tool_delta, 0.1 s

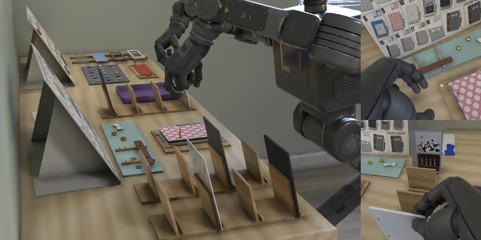R -29 394 1699, 28 76 -59, -96 18 -23, 0, tips 15 39 123, 23 52 125, 6 52 124, -10 40 61, -21 40 56. L 15 346 1233, 18 90 41, 90 -31 29, 34, tips 15 -22 124, 24 -71 125, 6 -71 126, -10 -40 66, -21 -39 60. Base. Camera 531, 0 33 94, 100 0 0

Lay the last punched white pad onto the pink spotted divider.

R528492489500500500500t506535481i495480490m499483490r500500498l500500498 L500500500500500500500t500500500i500500500m500500500r500500500l500500500 B500500500
